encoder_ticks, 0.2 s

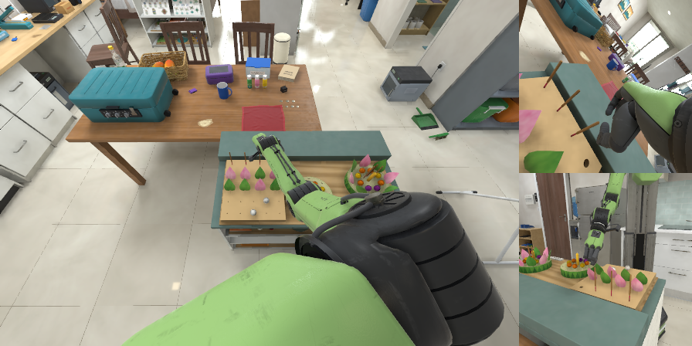R joints 25 13 56 -38 -1, 634 -319 159, 10 -22 -97, 99 -6 11, 8, tips 17 31 106, 18 64 108, 6 44 74, -10 40 66. Torso joints 936. Base. Head -28 58. Camera 111 -33 896, 47 -25 -85, -47 -88 0
2333,2192,2681,1621,2038,8,17,31,106,18,64,108,6,44,74,-10,40,66,936,0,0,2048,1728,2707

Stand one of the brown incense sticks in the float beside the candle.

2334,2191,2677,1624,2038,8,18,31,106,18,64,108,6,44,73,-10,40,66,936,0,0,2048,1729,2707
